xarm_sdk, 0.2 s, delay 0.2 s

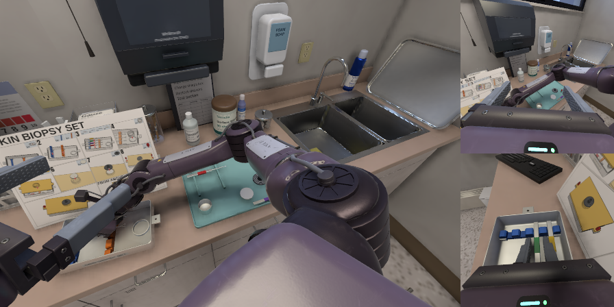R 602 -2 30, 43 63 -64, 81 -58 -2, 23. L 330 -65 442, 33 -90 -29, -94 -33 -5, 110. Base. Head -53 45. Camera 106 -65 625, 43 -56 -71, -79 -61 0
right.set_servo_cartesian([601.6, -2.4, 29.8, -177.9, -50.1, 52.9])
right.set_gripper_position(178)
left.set_servo_cartesian([329.5, -64.8, 441.7, -171.0, -72.7, -79.5])
left.set_gripper_position(850)
base.move(0.0, 0.0, 0.0)
head.move(-52.6, 45.1)

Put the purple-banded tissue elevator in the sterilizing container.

right.set_servo_cartesian([601.1, -2.1, 42.3, -178.1, -50.1, 53.1])
left.set_servo_cartesian([329.2, -64.5, 441.8, -170.7, -72.7, -79.8])
base.move(0.1, 0.2, 0.0)
